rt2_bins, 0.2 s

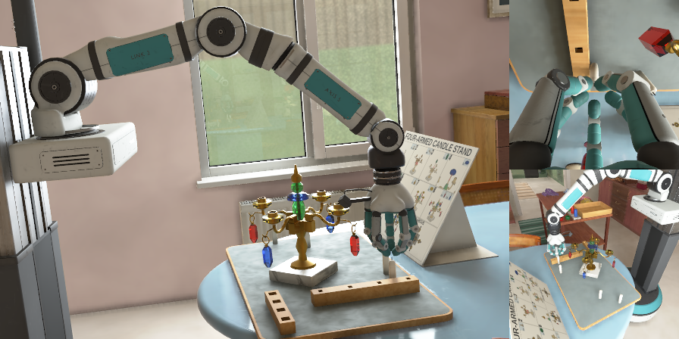R 733 -30 107, 0 0 -100, 74 67 0, 25, tips 0 -17 145, 15 -5 144, 13 19 145, -13 18 145, -15 -5 144. Base. Camera 434 -1369 543, 1 99 -17, 100 -3 -9

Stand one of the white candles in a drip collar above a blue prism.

0 128 128 111 128 128 128 211 128 128 128 128 128 128 128 128 128 128 128 128 128 128 128 128 128 128
